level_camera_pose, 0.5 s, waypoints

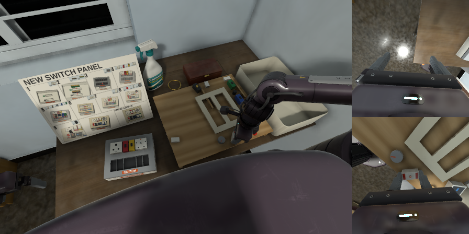R 246 617 264, 0 100 0, 31 0 95, 44. L -490 570 52, 0 100 0, 94 0 34, 110. Base. Head -20 60. Camera 697, 0 87 50, 100 0 0
R561654316500600500531500595044 L377642263500600500594500534110 B500500500 E500500

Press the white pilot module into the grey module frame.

R559648315500600500531501595034 L377643263500600500594500534110 B501500500
